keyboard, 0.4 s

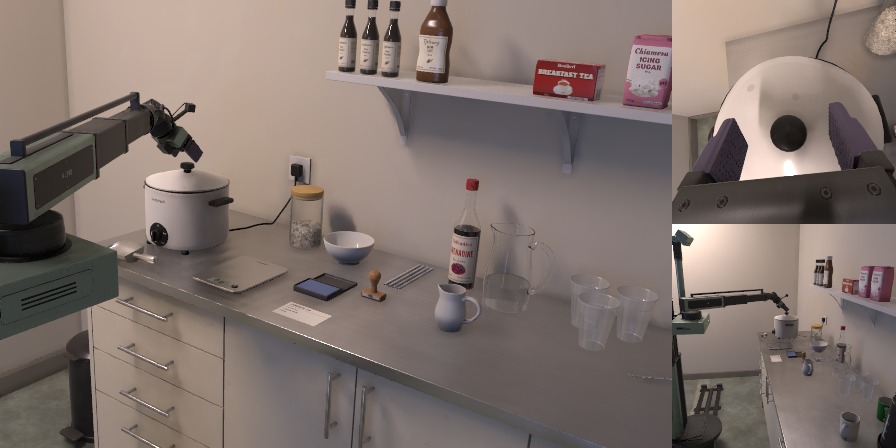R -417 459 2083, 43 69 59, 81 0 -59, 80. Base. Camera 737, 2 30 95, 100 -5 0

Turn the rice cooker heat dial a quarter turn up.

> a28 r37 s43 i12 q1 l8
